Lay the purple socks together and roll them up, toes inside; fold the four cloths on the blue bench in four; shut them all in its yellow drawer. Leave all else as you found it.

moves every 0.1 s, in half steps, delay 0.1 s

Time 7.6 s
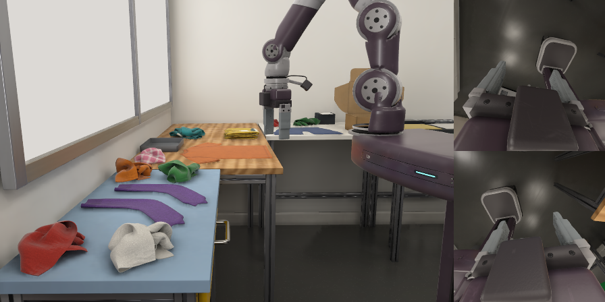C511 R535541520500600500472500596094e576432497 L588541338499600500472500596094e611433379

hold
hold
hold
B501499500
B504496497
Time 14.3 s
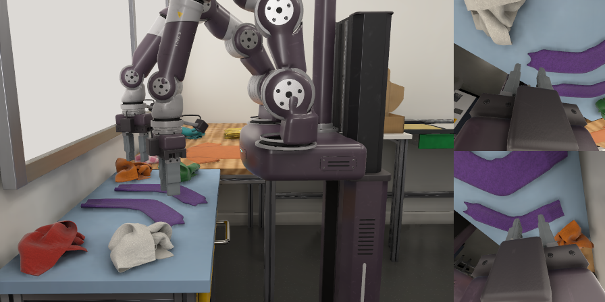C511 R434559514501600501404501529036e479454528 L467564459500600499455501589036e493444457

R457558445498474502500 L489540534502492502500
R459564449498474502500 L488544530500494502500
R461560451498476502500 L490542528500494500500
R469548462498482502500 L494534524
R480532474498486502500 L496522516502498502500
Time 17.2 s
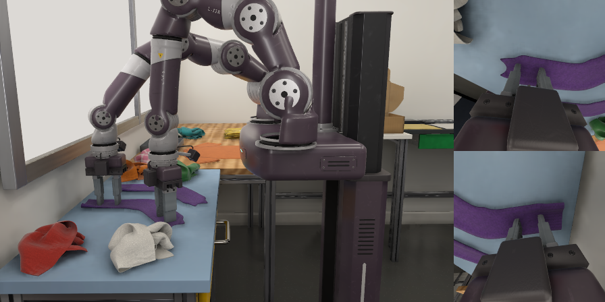C511 R420582497500600500400500502036e467477517 L463582469500600500448500586036e480458465

hold
hold
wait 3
R502502500 L502500502
L502502502
hold
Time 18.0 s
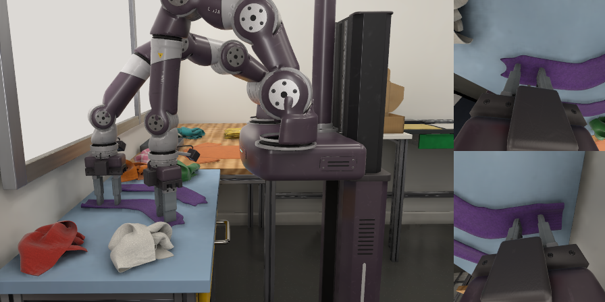C511 R420582497500600500400500502036e467477517 L463582469500600500448500586036e480458465

R502504502 L502502500
hold
L502504500
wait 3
R504504500500500500494 L502502500500500500494
L502502502
R506504502500500500494 L500504502500500500494
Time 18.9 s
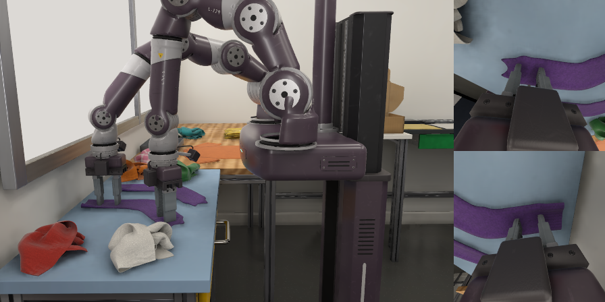C511 R420582497500600500400500502030e467477517 L463582469500600500448500586030e480458465

R508504502 L498502504
R508504502500500498494 L498502506500500500494
R508504502 L498504506
R508504502502500500494 L498502506500500500494
R510504500 L498502506
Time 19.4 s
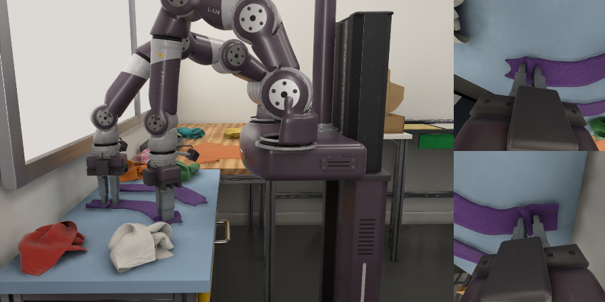C511 R421582497500600499400500502018e467477517 L462582470500600500448500586018e480458465

R508504500500500498496 L498502504500500500496
R508504502 L498502504
R506504502500500500497 L500504504500500500497
hold
R502504500500500500497 L500502502
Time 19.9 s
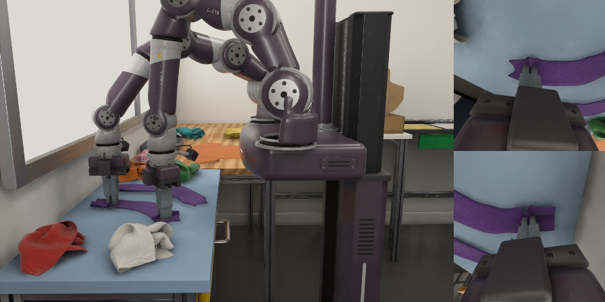C511 R422582497500600500400500502004e468476517 L462582471500600500448500586004e479458466

hold
L500502502500500500497
R502504502500500498504
hold
L502502500500500500504
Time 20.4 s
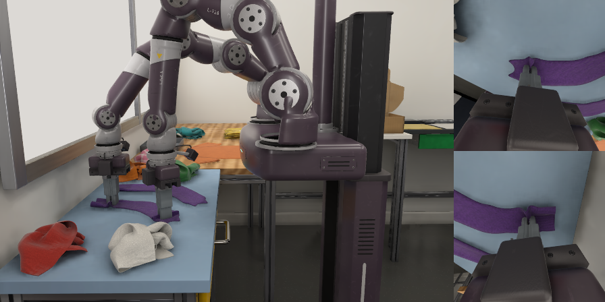C511 R422582497500600500400500502003e468476517 L462582471500600500448500586003e479458466

hold
hold
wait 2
R502498500 L500496502
R502490500 L500488502
R502480500 L502478500
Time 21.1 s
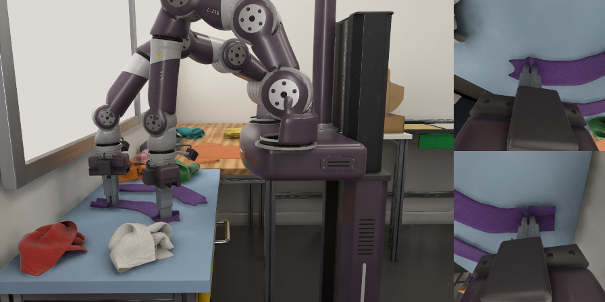C511 R422582497501600500400501502003e468476517 L462582471501600500448500586004e480457466

R502472502 L502472500
R502476502 L502476500
R502484500 L502486500
R500492500 L502494502
L500496502
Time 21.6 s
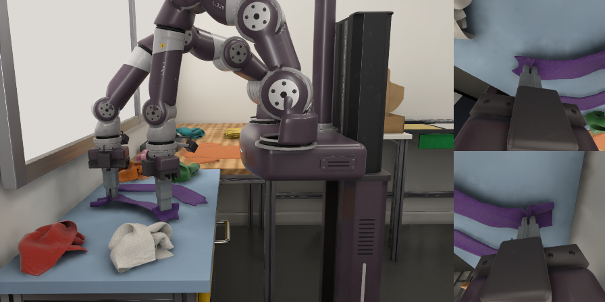C511 R423577497500600500400500502003e469472518 L462577471501600500448500586004e483453465

hold
hold
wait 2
R504498500
hold
hold
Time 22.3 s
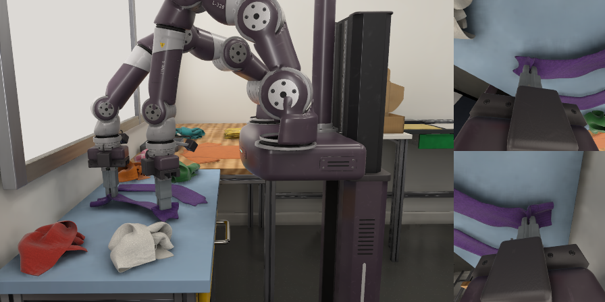C511 R423577497500600500400500502003e469472518 L462577471501600500448500586003e483453465

hold
hold
R502482502 L502482500
R502464502 L504464502
R502450508 L506452508
R504446516 L508448516
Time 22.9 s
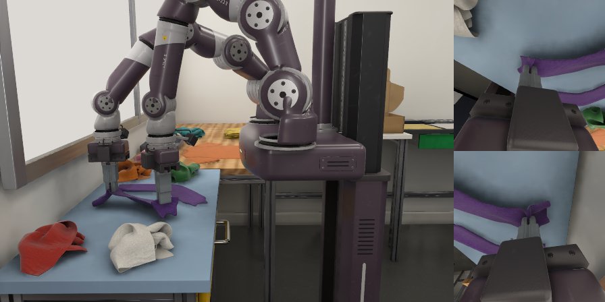C511 R423570498500600500400500502003e471468519 L462570472500600500448500586004e488449464

R511458534 L513458534
R517476550 L517476550
R521490560 L519490560500500500500
R521494562 L521498564
R521498562 L521500564
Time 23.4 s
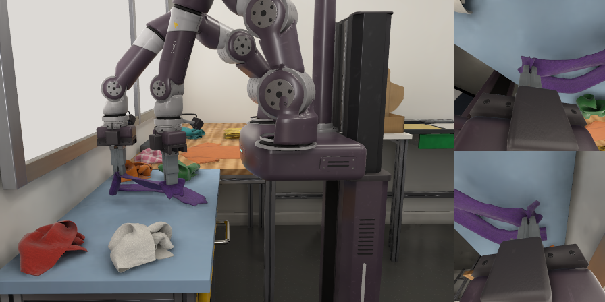C511 R426564509500600499400500502003e474461525 L466564483500600499448500586004e494445469

R521498562 L521500562
R523498560 L521500562
R523498560 L523500562
R521498562 L523500562
R521502560 L519502560
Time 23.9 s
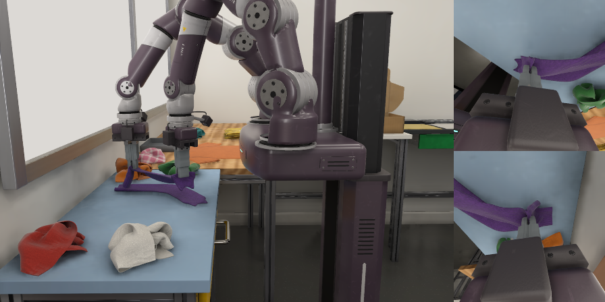C511 R432564527500600499400500502003e477455536 L472564502500600499448500586004e498446480

R519516550 L517518550
R515530536 L515532538
R508532516 L508536516
R502526500 L502528500
R502514494 L502516494
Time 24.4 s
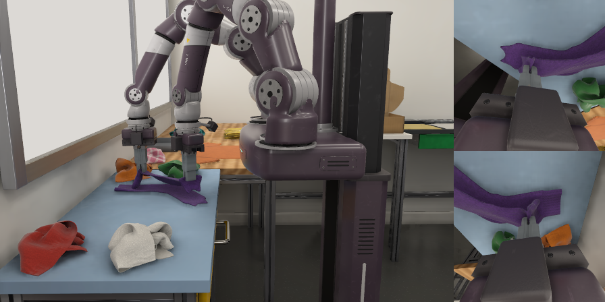C511 R435570536501600500400501502003e476457540 L474570510500600500448500586004e497451487

hold
hold
hold
hold
R494494500 L494492502
